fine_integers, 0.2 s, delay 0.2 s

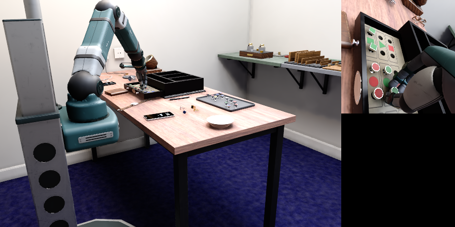R 449 536 50, 6 2 -100, 56 83 5, 9, tips 15 34 124, 21 58 126, 3 58 126. Base. Camera -80 -1011 419, 39 87 -31, 91 -42 -3
44895,53552,5005,9054,29494,558,890,1482,3392,12421,2092,5797,12584,350,5768,12563,0,0,0

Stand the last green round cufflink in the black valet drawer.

44888,53561,4585,9081,29455,544,0,1482,3742,12371,2092,5597,12534,377,5496,12455,0,1,-1
